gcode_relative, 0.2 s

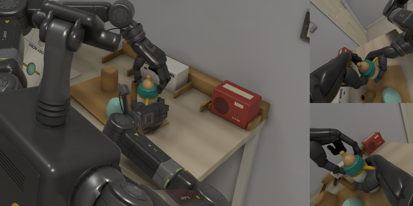R 494 208 76, 51 80 -31, 84 -54 1, 43, tips 14 16 124, 21 72 125, 4 76 124, -13 78 121, -28 78 109. L 495 208 136, 0 1 -100, -45 89 1, 44, tips 17 -21 124, 23 -85 125, 6 -75 124, -10 -42 56, -22 -42 51. Base. Camera -353 -722 957, 56 59 -57, 76 -65 7

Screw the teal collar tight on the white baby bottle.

T1 G91 G1 X0.0 Y0.0 Z0.0 A0.0 B0.0 C0.0 S26.5
T2 G91 G1 X0.0 Y0.0 Z0.0 A0.2 B0.2 C-6.3 S28.0
